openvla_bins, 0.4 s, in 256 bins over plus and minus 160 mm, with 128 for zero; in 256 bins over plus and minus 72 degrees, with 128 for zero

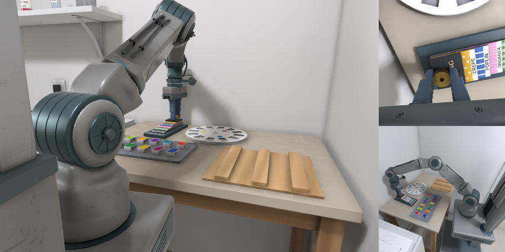R -58 -43 1048, 0 97 23, -52 19 -83, 23. Base. Camera 255, 1 -97 -23

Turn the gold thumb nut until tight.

128 128 128 129 140 131 84 128 128 128
